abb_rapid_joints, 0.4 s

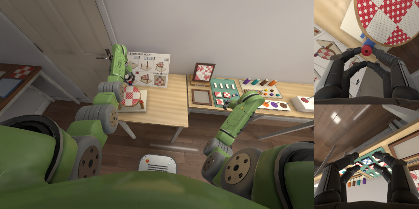R joints 34 8 19 90 142 115 52, 514 -488 993, 33 -22 -92, 56 83 0, 34, tips 18 -25 146, 18 25 146, -18 25 147, -18 -25 146. L joints 10 56 3 38 139 120 79, 685 298 1021, 0 0 -100, -64 77 0, 19, tips 19 17 146, 18 -18 146, -18 -5 142, -18 6 142. Torso joints 832. Base. Camera 102 6 1663, 51 5 -86, 10 -99 0
T_ROB_R: MoveAbsJ [34.0,8.0,19.0,90.0,141.9,114.8,52.2], vmax, fine, tool0;
T_ROB_R: g_MoveTo 34.0;
T_ROB_R: Set_thumb [18.1,-25.3,146.2];
T_ROB_R: Set_index [18.4,24.6,146.0];
T_ROB_R: Set_middle [-18.4,25.2,146.6];
T_ROB_R: Set_ring [-18.4,-24.9,146.4];
T_ROB_L: MoveAbsJ [9.6,56.2,3.1,38.4,138.9,120.5,78.9], vmax, fine, tool0;
T_ROB_L: g_MoveTo 18.9;
T_ROB_L: Set_thumb [18.7,16.9,146.3];
T_ROB_L: Set_index [18.4,-17.9,146.3];
T_ROB_L: Set_middle [-18.4,-5.0,142.1];
T_ROB_L: Set_ring [-18.4,5.6,141.8];
Set_torso [832.2];
Set_base [0.0,0.0,0.0];

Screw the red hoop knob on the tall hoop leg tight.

T_ROB_R: g_MoveTo 33.8;
T_ROB_R: Set_thumb [18.0,-25.2,146.2];
T_ROB_R: Set_index [18.4,25.2,145.9];
T_ROB_R: Set_middle [-18.4,24.6,146.8];
T_ROB_R: Set_ring [-18.4,-24.3,146.1];
T_ROB_L: MoveAbsJ [8.3,55.8,6.5,33.9,140.6,118.1,30.2], vmax, fine, tool0;
T_ROB_L: g_MoveTo 4.3;
T_ROB_L: Set_thumb [18.8,1.5,140.3];
T_ROB_L: Set_index [18.4,3.4,137.9];
T_ROB_L: Set_middle [-18.4,2.3,138.7];
T_ROB_L: Set_ring [-18.4,-1.6,138.7];
Set_base [0.2,0.1,0.0];
